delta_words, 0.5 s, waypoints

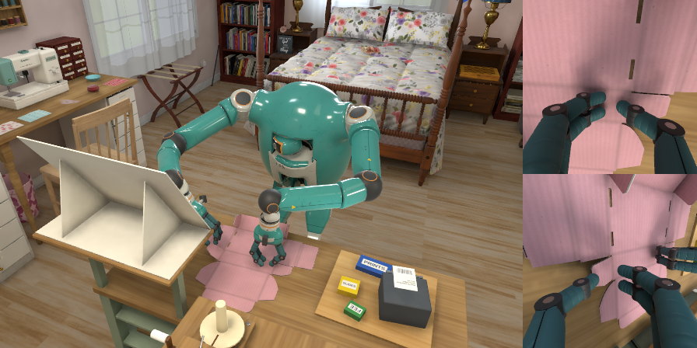R -156 831 946, 50 85 -18, 80 -53 -28, 24, tips 0 -23 146, 12 18 146, -12 18 147. L 23 867 885, -4 100 0, 95 3 -31, 13, tips 0 17 142, 12 -13 145, -12 -13 145. Base. Camera 884, 0 52 85, 100 -1 0

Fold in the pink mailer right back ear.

R right 8 down 3 near 4 tipright 2 close 16t500516496i500500500m500500500 L left 2 down 15 away 2 tipaway 1 tipleft 1 close 13t500496500i500501500m500501500 B500500500
